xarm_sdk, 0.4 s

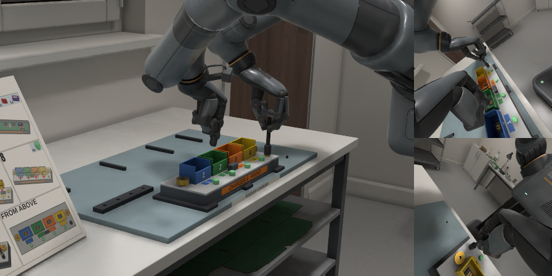R 441 -84 116, 0 0 -100, -95 -30 0, 0, tips 17 41 122, 24 54 123, 6 54 123, -13 40 64. L 477 119 121, 0 0 -100, -9 100 0, 0, tips 24 -44 81, 23 -47 124, 6 -44 75, -13 -40 67. Base. Camera -139 1297 476, 45 -85 -26, -88 -48 4
right.set_servo_cartesian([440.9, -84.1, 115.7, -179.9, -0.1, -72.5])
right.set_gripper_position(0)
right.move_thumb(16.6, 40.6, 121.9)
right.move_index(24.1, 53.8, 123.4)
right.move_middle(5.6, 54.3, 122.7)
right.move_ring(-13.2, 40.3, 63.8)
left.set_servo_cartesian([477.3, 118.9, 120.9, -179.8, -0.2, -175.1])
left.set_gripper_position(0)
left.move_thumb(23.9, -44.0, 80.6)
left.move_index(23.5, -47.1, 123.8)
left.move_middle(5.6, -44.1, 75.1)
left.move_ring(-13.1, -39.9, 67.2)
base.move(0.0, 0.0, 0.0)

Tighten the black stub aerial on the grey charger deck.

right.set_servo_cartesian([436.4, -86.7, 116.7, -180.2, -0.1, -127.2])
right.move_thumb(19.4, 56.4, 115.1)
right.move_index(23.1, 46.3, 120.3)
right.move_middle(5.6, 47.2, 119.7)
right.move_ring(-13.2, 40.4, 59.1)
left.set_servo_cartesian([476.7, 118.4, 121.4, -179.8, -0.1, -175.1])
left.move_thumb(24.0, -44.3, 80.0)
left.move_index(23.7, -47.1, 124.0)
left.move_middle(5.6, -44.1, 75.0)
left.move_ring(-13.3, -39.6, 67.6)
